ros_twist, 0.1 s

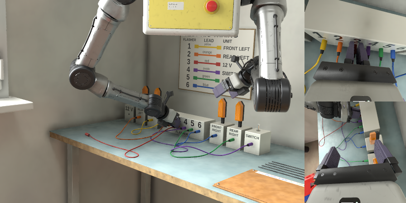R 240 -119 227, 41 68 -61, 80 -59 -12, 94. L 394 91 57, 68 -48 -56, -58 -82 0, 11. Base. Camera -1378 -122 456, 97 18 -17, 18 -98 2

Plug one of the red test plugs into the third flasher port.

right_twist: {linear: {x: 0.000, y: 0.000, z: 0.000}, angular: {x: 0.00, y: 0.00, z: 0.00}}
right_gripper: {position: 0.094}
left_twist: {linear: {x: 0.000, y: 0.000, z: 0.000}, angular: {x: 0.00, y: 0.00, z: 0.00}}
left_gripper: {position: 0.027}
cmd_vel: {linear: {x: 0.000, y: 0.000}, angular: {z: 0.00}}
